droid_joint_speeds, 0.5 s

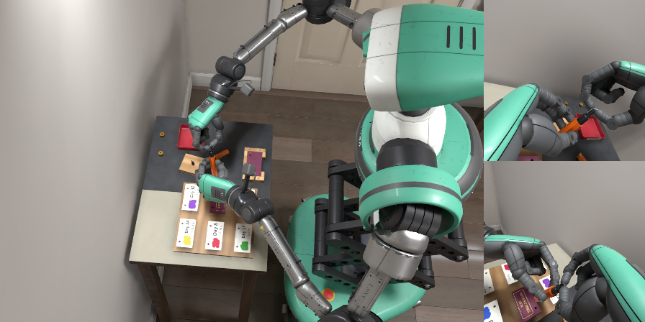R joints 82 53 -83 107 97 -34 9, 508 -26 850, -19 47 -87, 76 63 17, 0, tips 17 37 106, 20 54 108, 7 44 64, -10 41 57, -21 41 52. L joints 28 44 -45 121 18 -31 99, 498 0 821, 15 -87 -46, -98 -17 0, 10, tips 16 -31 126, 24 -57 126, 5 -56 126, -10 -43 57, -21 -39 54. Torso joints 182. Base. Camera 381 687 1988, 3 -52 -85, -99 -11 4

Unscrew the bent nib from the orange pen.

[-0.48, -0.51, 0.77, -0.77, 0.76, -1.10, -2.23, 1.00, 0.000, 0.000, 0.000, 0.000, 0.000, 0.000, 0.000, 0.002, -0.003, -0.002, 0.005, -0.002, 0.000, 0.000, 0.000, 0.00, 0.00, 0.00, 0.00, 0.00, 0.00, 0.00, 1.00, 0.000, 0.000, 0.000, 0.000, 0.000, 0.000, 0.000, 0.000, 0.000, 0.000, 0.000, 0.000, 0.000, 0.000, 0.000, 0.001, 0.000, 0.000, 0.000]
